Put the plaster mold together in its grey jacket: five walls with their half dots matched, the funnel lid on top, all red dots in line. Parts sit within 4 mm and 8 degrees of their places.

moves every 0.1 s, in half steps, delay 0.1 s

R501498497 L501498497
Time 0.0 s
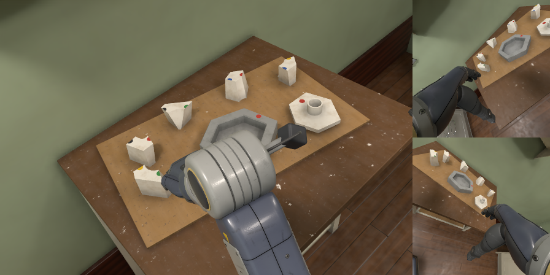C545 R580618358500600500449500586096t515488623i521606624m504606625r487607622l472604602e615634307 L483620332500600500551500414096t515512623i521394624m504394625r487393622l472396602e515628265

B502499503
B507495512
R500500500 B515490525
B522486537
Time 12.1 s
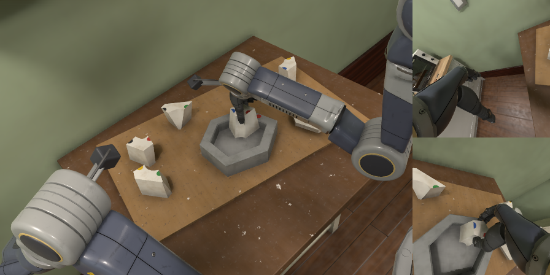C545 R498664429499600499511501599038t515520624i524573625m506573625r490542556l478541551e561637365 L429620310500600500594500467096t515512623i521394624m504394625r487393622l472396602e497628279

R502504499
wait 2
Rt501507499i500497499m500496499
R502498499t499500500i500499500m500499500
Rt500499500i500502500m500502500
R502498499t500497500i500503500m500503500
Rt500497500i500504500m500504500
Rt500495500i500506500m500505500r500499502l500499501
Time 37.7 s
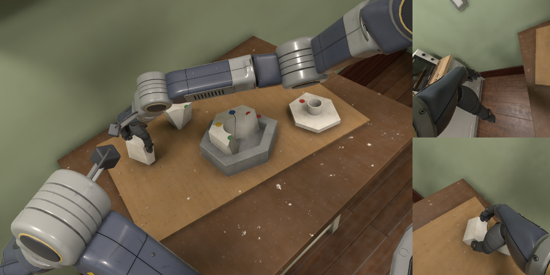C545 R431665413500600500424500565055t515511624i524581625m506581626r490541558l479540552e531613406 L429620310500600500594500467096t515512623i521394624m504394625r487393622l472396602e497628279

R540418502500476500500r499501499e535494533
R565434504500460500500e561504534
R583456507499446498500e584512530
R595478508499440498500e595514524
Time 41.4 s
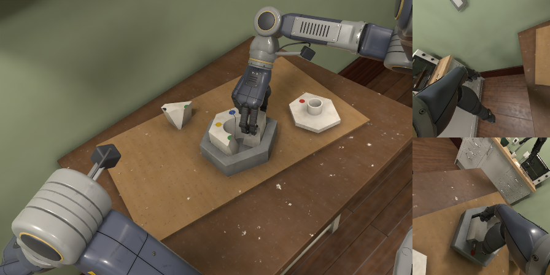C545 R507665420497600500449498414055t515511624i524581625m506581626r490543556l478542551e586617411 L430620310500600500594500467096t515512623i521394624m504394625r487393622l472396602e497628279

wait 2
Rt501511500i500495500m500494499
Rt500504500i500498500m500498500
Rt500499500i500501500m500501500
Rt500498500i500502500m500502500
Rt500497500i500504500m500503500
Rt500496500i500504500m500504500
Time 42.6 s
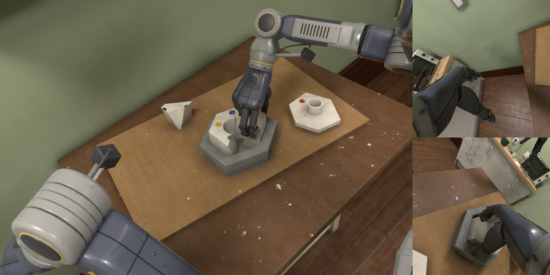C545 R507666420497600500449498414067t514505624i524588625m506588626r490542559l478541554e586618410 L430620310500600500594500467096t515512623i521394624m504394625r487393622l472396602e497628279

R502474499t501507500i500494500m500494499r500499507l501498506
R502460499t501503500i500497500m500495499
R499454498t501506500m500497499r500500502l501500503
R496468500500508500500t500504500i500496500m500496500r500500501
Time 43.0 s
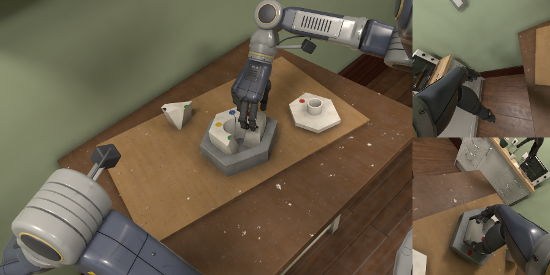C545 R507659420497600500449498414059t515509624i524584625m506583625r490540566l479539559e587616412 L430620310500600500594500467096t515512623i521394624m504394625r487393622l472396602e497628279

R489484504500518500500t500505500i500495500m500495500
R475494510500534500500t500504500e500504496
R464498514500550500500t500504500i500495500m500496500e500510488
R459498517500560500500t499500500i500499500m500500501
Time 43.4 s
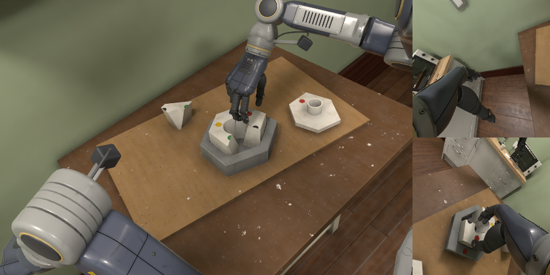C545 R503656422497600500433498426050t515514624i524580625m506579625r490540566l479539559e587616412 L430620310500600500594500467096t515512623i521394624m504394625r487393622l472396602e497628279

R455498519500566500500t500505500i500497500m500497500r500500499
R454498520500568500500t500499500i500499500m500500501r501500500
R452498521502568499500t500506499i500496499m500497499r500500499
R452498521502566499500t500501500i500499500m500499500r500500501e481514488
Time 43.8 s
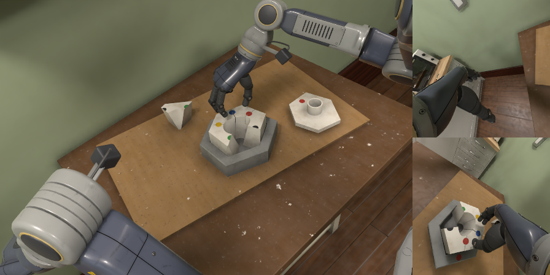C545 R492656427499600501405499468045t515516624i524577625m506577626r490540566l479539559e585621407 L430620310500600500594500467096t515512623i521394624m504394625r487393622l472396602e497628279

R452498521501566502500t500501500m500499500e476514491
R452498521501568502500
R454498520500568500500
R454496520502568499500
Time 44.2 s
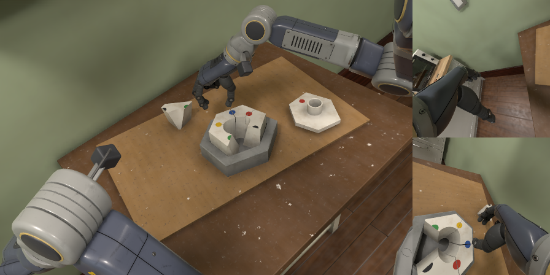C545 R481656432499600501402499519043t515518624i524576625m506576625r490540567l479540559e580624405 L430620310500600500594500467096t515512623i521394624m504394625r487393622l472396602e497628279

R452498521502568499500
R452500521501568502500r500500499
R452500521501568502500e430490515
R455498522502568499500e422480522
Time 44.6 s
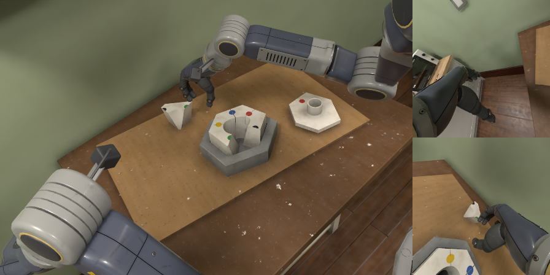C545 R471656437500600500424500565043t515518624i524576625m506576626r490540566l479540559e567625405 L429620310500600500594500467096t515512623i521394624m504394625r487393622l472396602e497628279

R455498522502568499500e414474520
R452498521500568500500e407468515
R454500520501564502500e407466508
R462506515501554502500e419468500
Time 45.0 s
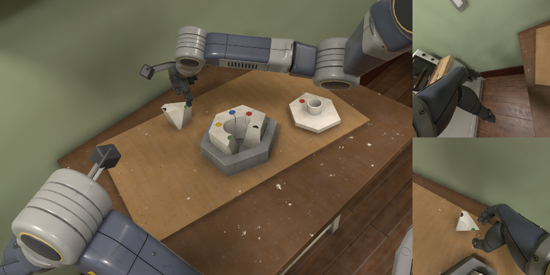C545 R460656442500600500466501594043t515518624i524576625m506576626r490540566l479540559e549620409 L429620310500600500594500467096t515512623i521394624m504394625r487393622l472396602e497628279

R472510512501542502500
R485510506503526501500
R495506503502512499500
R500502500500504500500
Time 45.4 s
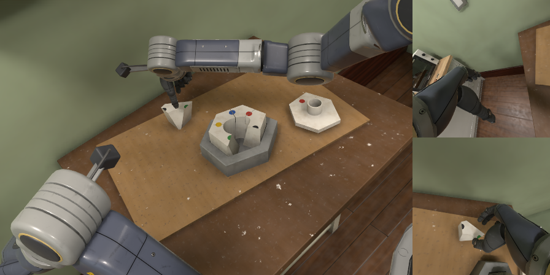C545 R454658445500600500493500600043t515518624i524576625m506576626r490540566l479540559e536615408 L429620310500600500594500467096t515512623i521394624m504394625r487393622l472396602e497628279

hold
hold
R502512499
R499528498t500504500i500496500m500495500
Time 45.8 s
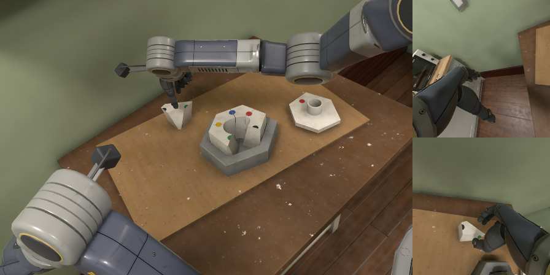C545 R454659445500600500494500600043t515518624i524576625m506576626r490540566l479540559e535614408 L430620310500600500594500467096t515512623i521394624m504394625r487393622l472396602e497628279

R499538498i500495500
R502538499t500504500i500495500m500495500
R502530499t500504500i500495500m500494500
R502520499t500504500i500495500m500495500
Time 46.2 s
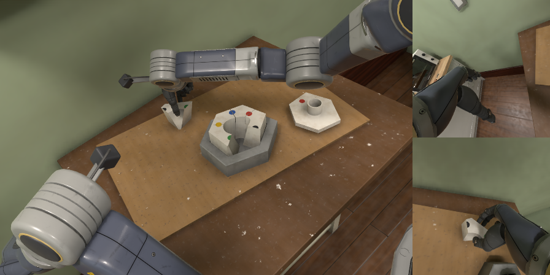C545 R454667445500600500494500600034t515521624i524571625m506571626r490540566l479540559e534616407 L429620310500600500594500467096t515512623i521394624m504394625r487393622l472396602e497628279

R503510498i500495500m500494500
R502502496t500504500i500494500m500499500
Rt500501500i500498500m500498500
Rt500507499i499497499m500497499r500500499l500500499
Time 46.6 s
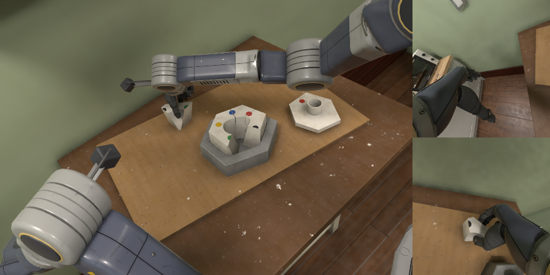C545 R454669445500600500494500600028t515524625i524567626m506567626r490540566l479540559e534616406 L430620310500600500594500467096t515512623i521394624m504394625r487393622l472396602e497628279

Rt501512497i499494498m500493497r500500497l500500497
Rt501514497i499493498
Rt501515496i499491498m499492497r500500497
Rr500500497l501501498
Rl501501498
Rr500500497l501501498
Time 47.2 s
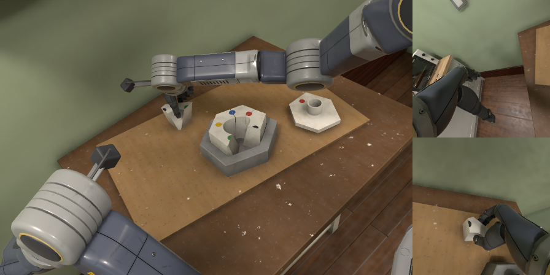C545 R454669445500600500494500600026t515526624i524567626m506566625r490540562l479540555e534616406 L429620310500600500594500467096t515512623i521394624m504394625r487393622l472396602e497628279

Rr500500497l500500498
R502496499
R502494499r500501497l500500498
R502488499
R502476499
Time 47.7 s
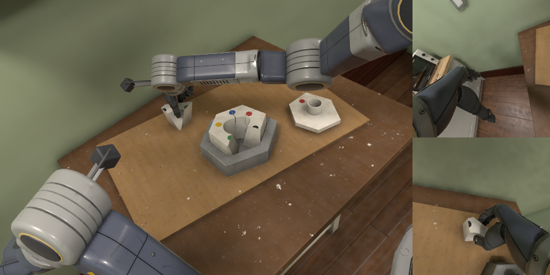C545 R454669445500600500494500600026t515525624i524567626m506565625r490540558l479540553e534616406 L429620310500600500594500467096t515512623i521394624m504394625r487393622l472396602e497628279

R503450498500498500500r499501499l500501499
R504426495500494500500e505486520
R509414492500482500500
R515416487500468500500r500502499
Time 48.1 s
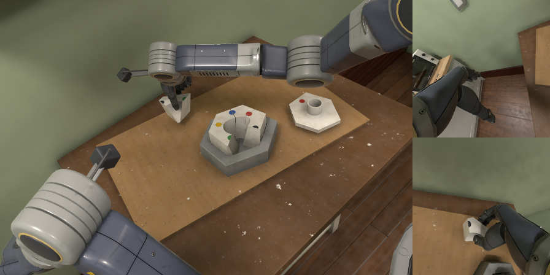C545 R454659445500600500492500600026t515525624i524566626m506565625r490541557l478541551e535615408 L429620310500600500594500467096t515512623i521394624m504394625r487393622l472396602e497628279

R522438482500454500500
R528464477500442500500
R531482473500434500500e569518507
R531494473500432500500e568516505
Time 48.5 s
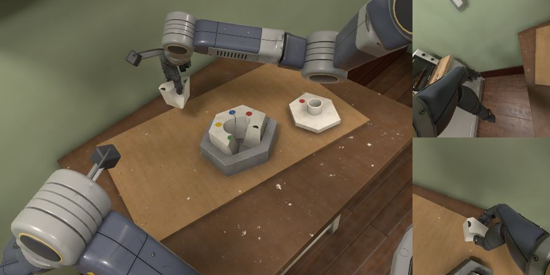C545 R459646441500600500459500591026t515525624i524566626m506565625r490543556l478542551e546617411 L430620310500600500594500467096t515512623i521394624m504394625r487393622l472396602e497628279

R531498473500432500500
R531498473500432500500
R531498473499432498500
R531498473499432498500
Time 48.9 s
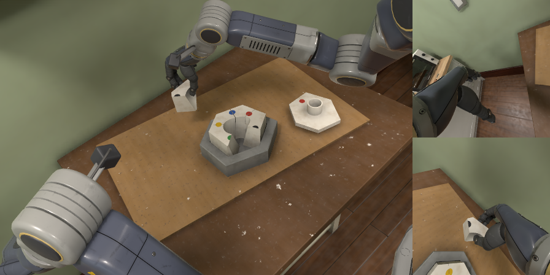C545 R465645435500600501419499558026t515525624i524566626m506565625r490543556l478542551e560621411 L430620310500600500594500467096t515512623i521394624m504394625r487393622l472396602e497628279

R531498473498432501500e537490511
R532498475498432501500
R532498475500432500500
R531500473499432498500
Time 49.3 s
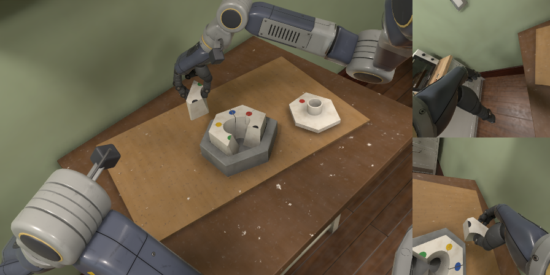C545 R472645430500600500400500510026t515525624i524566626m506565625r490543556l478542551e569620412 L429620310500600500594500467096t515512623i521394624m504394625r487393622l472396602e497628279

R531500473499430498500
R531498473499430498500
R532498475500432500500
R531498473500432500500e489474525
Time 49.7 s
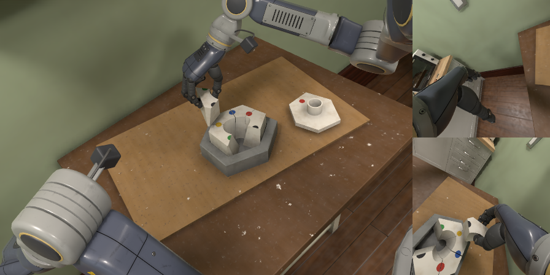C545 R478646424500600500409500458026t515525624i524566626m506565625r490543556l478542551e571616416 L429620310500600500594500467096t515512623i521394624m504394625r487393622l472396602e497628279

R531498473499432498500e484472528
R531498473501432497500e477474525
R531498473501432497500e474476522
R531498473499432498500e472476519
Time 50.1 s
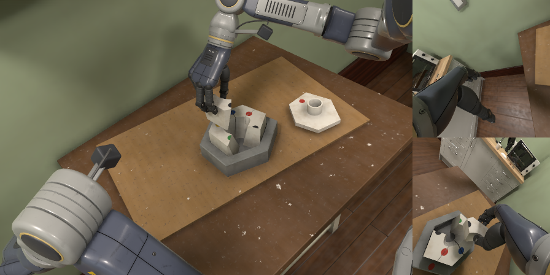C545 R484646418500600500442500418026t515525624i524566626m506565625r490543556l478542551e568611421 L430620310500600500594500467096t515512623i521394624m504394625r487393622l472396602e497628279

R532498472500432500500e472478516
R531498473500432500500e472476516
R531498473499432498500e474460527
R529496474502434499500e477442536
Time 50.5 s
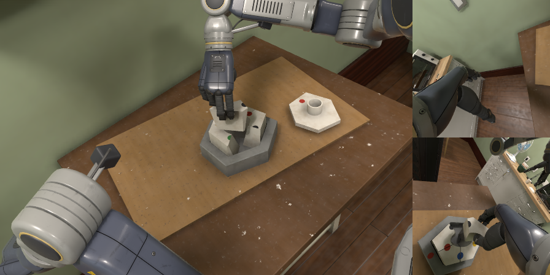C545 R491646413500600500491500400026t515525624i524566626m506565625r490543556l478542551e563607424 L430620310500600500594500467096t515512623i521394624m504394625r487393622l472396602e497628279

R526498478502444499500e480440533
R521498481499454498500e480446525
R514498488499472498500e484462516
R508498493500488500500e492478509
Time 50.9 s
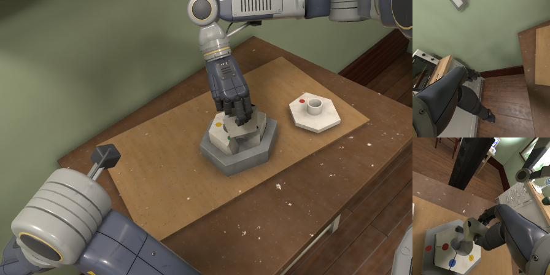C545 R496646408500600500535500406026t515525624i524566626m506565625r490543556l478542551e559594431 L429620310500600500594500467096t515512623i521394624m504394625r487393622l472396602e497628279

R504498495500494500500
hold
hold
R498502501501500497500
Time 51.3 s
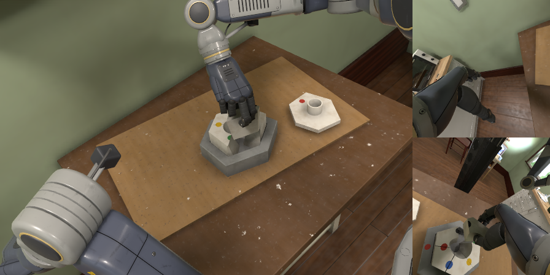C545 R497646407500600500541500409026t515525624i524566626m506565625r490543556l478542551e558592433 L430620310500600500594500467096t515512623i521394624m504394625r487393622l472396602e497628279

R497510502502500496500
R497524499502500496500
R499534498
R502542499m500494498
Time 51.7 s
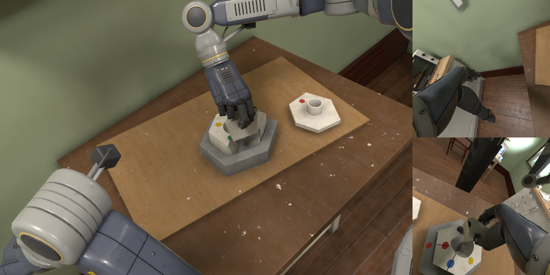C545 R497649408503600501541500409026t515525624i524566626m506565625r490543556l478542551e556592432 L429620310500600500594500467096t515512623i521394624m504394625r487393622l472396602e497628279

R503544498
R502540496e496512493
R503532494e495506496
R503524494
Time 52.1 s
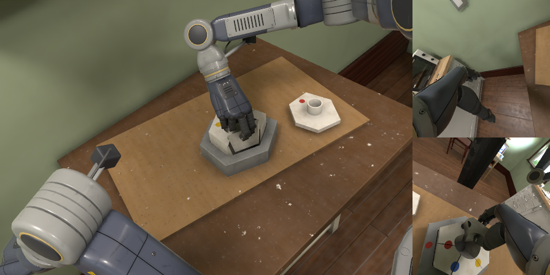C545 R497659408503600501541500409026t515525624i524566626m506565625r490543556l478542551e555596430 L430620310500600500594500467096t515512623i521394624m504394625r487393622l472396602e497628279

R503520494
R502514496
R502508496
R502506496
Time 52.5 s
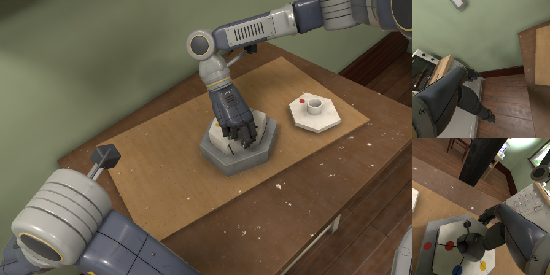C545 R497664407503600501541500409026t515525624i524566626m506565625r490543556l478542551e555598429 L429620310500600500594500467096t515512623i521394624m504394625r487393622l472396602e497628279

R501506497
hold
hold
hold
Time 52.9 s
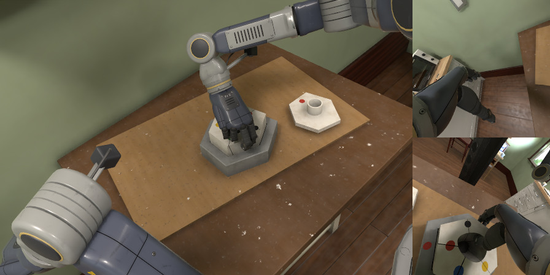C545 R497665407503600501541500409026t515525624i523567626m506566625r490543556l478542551e555599429 L430620310500600500594500467096t515512623i521394624m504394625r487393622l472396602e497628279

Rt501507499i499496499m500497499
Rt500499500i500499500m500499500
Rt500498500i500502500m500502500
Rt500498500i500503500m500503500
Rt500497500i500504500m500504500
Rt500496500i500506500m500507500r500499502l500499501
Rt500497500r500497503l500499504
Rt500499500r500499505l500499503
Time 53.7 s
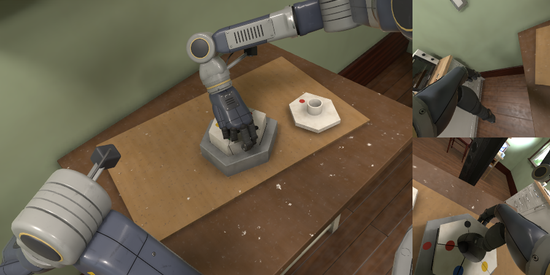C545 R497665407503600501541500409035t515521624i524571626m506570626r490543556l478541551e555599429 L430620310500600500594500467096t515512623i521394624m504394625r487393622l472396602e497628279

R502494496m500501500r500499503l501499505
R502488496r500501505l500500503
R502478499t500495500i500505500m500505500r500499505l500500503
R502462499t500494500i500506500m500506500r500499505l500500502
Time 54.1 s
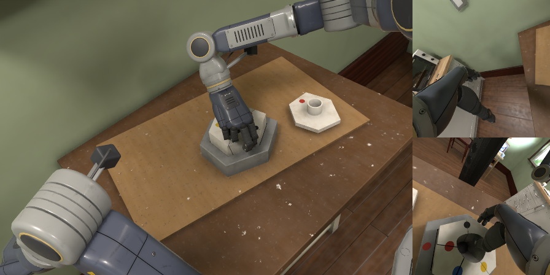C545 R497664407503600501541500409039t515520624i524574626m506574625r490541561l478540556e555598429 L430620310500600500594500467096t515512623i521394624m504394625r487393622l472396602e497628279

R504454500
R511466503500502500500
R523484512500506500500l501500501e523490508
R546494527500510500500e551494508
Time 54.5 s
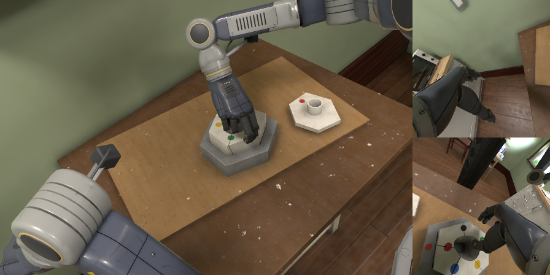C545 R498656408503600501540500408050t515514624i524580626m506580626r490540566l478540558e557596430 L429620310500600500594500467096t515512623i521394624m504394625r487393622l472396602e497628279

R568496542499516503500l500499501e575500503
R586498552499520503500l500499501e593500497
R596500558500522500500e596498490
R599498558500522500500e594496483
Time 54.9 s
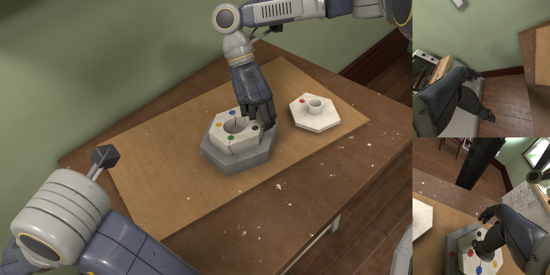C545 R512656416501600501530500404051t515514624i524580626m506580626r490540566l478539559e574595431 L429620310500600500594500467096t515512623i521394624m504394625r487393622l472396602e497628279

R597498559498522501500e587490479
R597504559498522501500e579472484
R592510555500522500500e565472485
R578522547500518500500e547488482
